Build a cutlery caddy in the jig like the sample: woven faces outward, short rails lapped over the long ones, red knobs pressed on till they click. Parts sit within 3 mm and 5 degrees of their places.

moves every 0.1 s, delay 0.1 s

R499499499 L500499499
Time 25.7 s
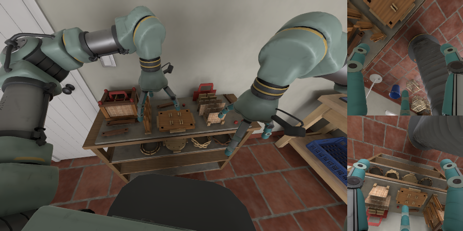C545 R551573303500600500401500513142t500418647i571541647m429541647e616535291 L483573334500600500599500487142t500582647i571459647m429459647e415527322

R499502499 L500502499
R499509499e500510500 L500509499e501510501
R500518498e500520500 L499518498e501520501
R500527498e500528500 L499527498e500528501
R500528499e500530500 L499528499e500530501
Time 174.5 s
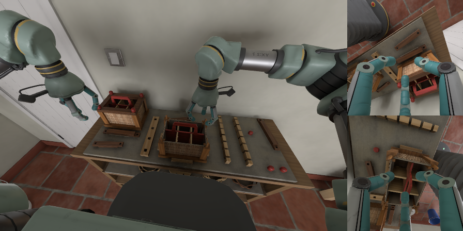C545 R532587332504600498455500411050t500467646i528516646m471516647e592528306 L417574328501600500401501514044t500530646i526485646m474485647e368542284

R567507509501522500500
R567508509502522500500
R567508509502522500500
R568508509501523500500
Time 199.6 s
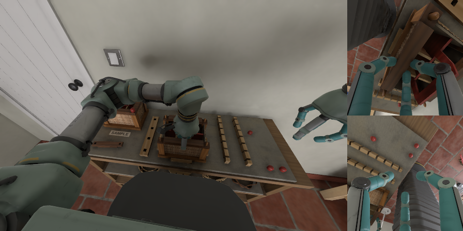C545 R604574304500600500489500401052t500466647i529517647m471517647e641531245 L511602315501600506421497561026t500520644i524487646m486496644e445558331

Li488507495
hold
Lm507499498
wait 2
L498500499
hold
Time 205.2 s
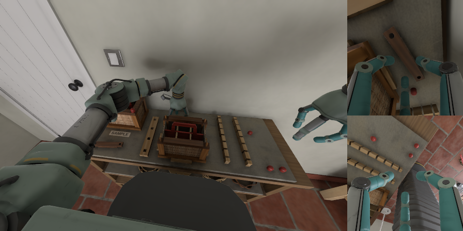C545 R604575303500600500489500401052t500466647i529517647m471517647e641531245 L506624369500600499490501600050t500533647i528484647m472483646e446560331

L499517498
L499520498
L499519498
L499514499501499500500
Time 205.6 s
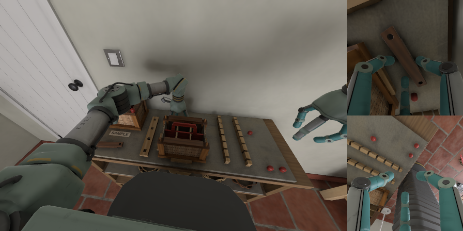C545 R604575303500600500489500401052t500466647i529517647m471517647e641531245 L506630369500600499489501599050t500533647i528484647m472483646e447563330

L499507499
hold
hold
L499499499
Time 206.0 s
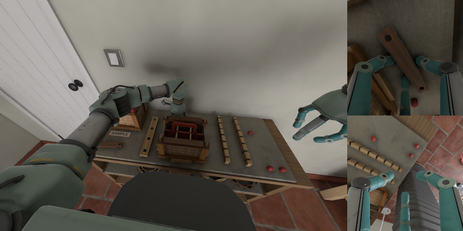C545 R604575303500600500489500401052t500466647i529517647m471517647e641531245 L506633369500600500488500599050t500533647i528484647m472483646e447566330

hold
Lt500496500i496502500m503502500
Lt500495500m504503500
Lt500495500i496502500
Lt500495500i496503500m504502500
Lt500495500i496503500m504502500
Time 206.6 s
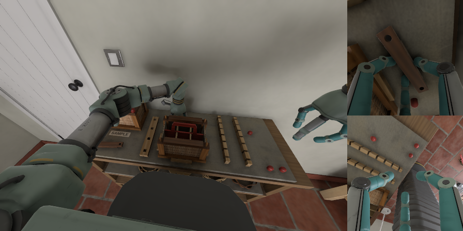C545 R604575303500600500489500401052t500466647i529517647m471517647e641531245 L506633369500600500488500599041t500528647i525486647m475486646e447566330

Lt500495500i496503500m504502500
Lt500501500i500500499m504503500
Lm504503500
Li501500500m504504500
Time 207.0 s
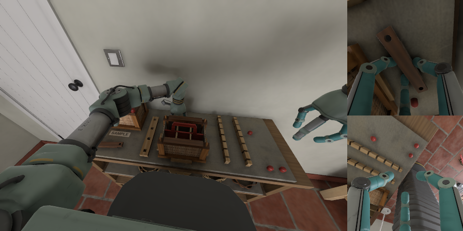C545 R604575303500600500489500401052t500466647i529517647m471517647e641531245 L506633369500600500488500599036t500527647i523487647m478486647e447566330

Lt500499499m505504499
Lt500497499i499501500m502502499
Lt500493498i495503498m505503497
Lt500490497i490506496m508505496
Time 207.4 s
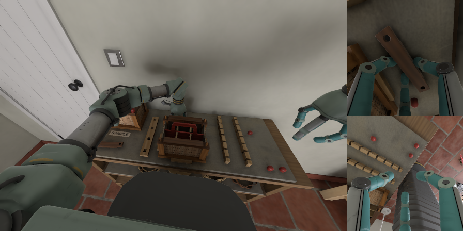C545 R604575303500600500489500401052t500466647i529517647m471517647e641531245 L506633369500600500488500599035t500527647i523487647m481489647e447566330

Lt500489496m509507495
Li493506497m508508496
Li494505497m507507496
Li496505498
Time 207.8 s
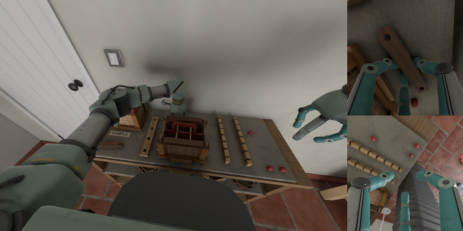C545 R604575303500600500489500401052t500466647i529517647m471517647e641531245 L506633369500600500488500599027t500526646i517488645m485488645e447566330

hold
Li497506498m505508497
hold
L499497499
L499492499m503509497
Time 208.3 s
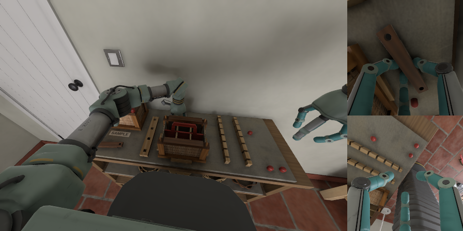C545 R604575303500600500489500401052t500466647i529517647m471517647e641531245 L506633369500600500488500599026t500526646i516489644m487488645e447566330

L499483499
L499468498
L498454498i498506498
L498443499i496505498m506506497
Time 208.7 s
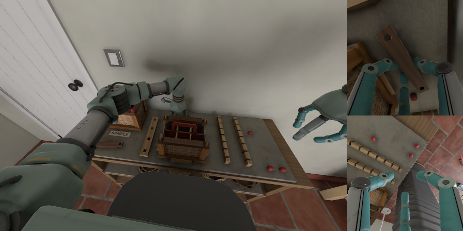C545 R604575303500600500489500401052t500466647i529517647m471517647e641531245 L506627369500600500488500599026t500526647i516489644m486489645e447563330

L498438497500499500500
L497437492500493500500
L494438484500486500500
L489445473500474501500
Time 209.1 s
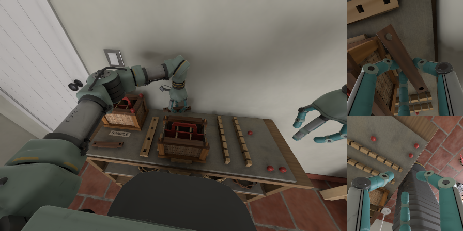C545 R604575303500600500489500401052t500466647i529517647m471517647e641531245 L505607368500600500484500599026t500526647i516489644m488488645e445550331

L484454464500464501500m504508497
L482468457500457502500e475494497
L481478455500455502500e475502497
L481488453500454502500
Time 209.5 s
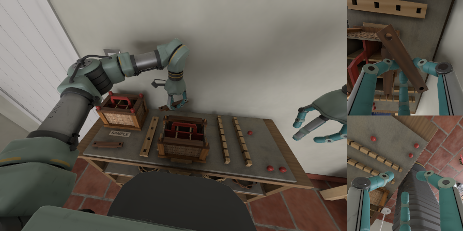C545 R604575303500600500489500401052t500466647i529517647m471517647e641531245 L501592356499600501446499584025t500526647i516489644m488489645e437542330

L481493454501453501500
L481497454501454501500
L482500457501456501500
L484507463501463501500m503508497
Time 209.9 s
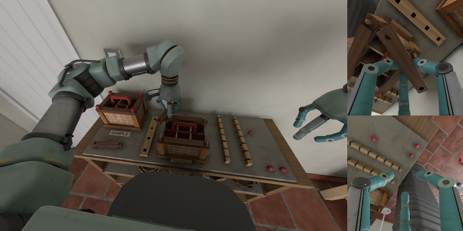C545 R604574303500600500489500401052t500466647i529517647m471517647e641531245 L495589341497600501411497545025t500526647i516489644m488489645e429544329

L488513471501471501500
R499499499 L492517482500482501500
L496515491
L498509497
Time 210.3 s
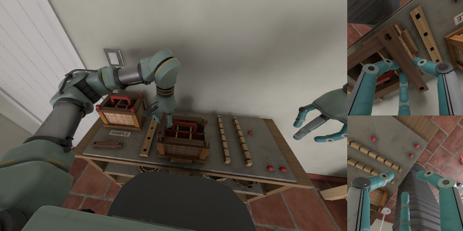C545 R605574304500600500489500401052t500466647i529517647m471517647e641531245 L491594332495600501401495514025t500526647i515489644m487489645e426551329

L499504498500499500500
hold
Lm503509497
hold
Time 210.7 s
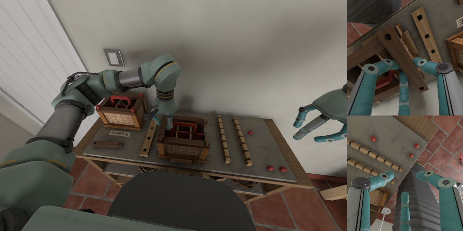C545 R605574303500600500489500401052t500466647i529517647m471517647e641531245 L491596332495600501401495512025t500526647i515489644m487489645e425553329

hold
L498500501501500500500m505506497
L497501501502500501500
L497504501e499497500
